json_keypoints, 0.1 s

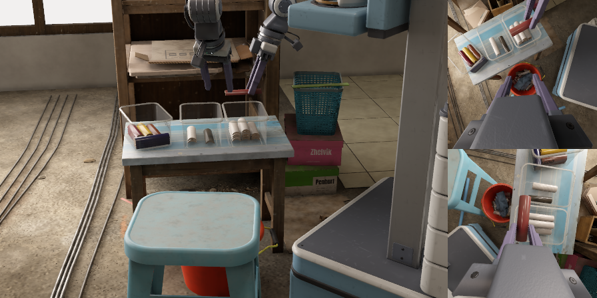R 621 53 519, 24 25 -94, 72 -69 0, 25. L 583 237 577, 20 -43 -88, -92 -38 -3, 46. Camera -423 1443 1044, 59 -72 -38, -78 -63 -1
{"right": {"points": [592.6, 22.7, 632.1, 604.7, 68.3, 519.4, 637.4, 36.8, 519.3]}, "left": {"points": [558.7, 288.0, 683.2, 552.9, 224.4, 576.5, 613.6, 249.5, 578.5]}}

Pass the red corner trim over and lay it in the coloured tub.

{"right": {"points": [594.7, 16.8, 641.9, 591.5, 62.7, 529.2, 628.9, 47.3, 529.2]}, "left": {"points": [574.8, 241.4, 691.3, 557.8, 185.0, 581.8, 621.6, 200.7, 583.5]}}
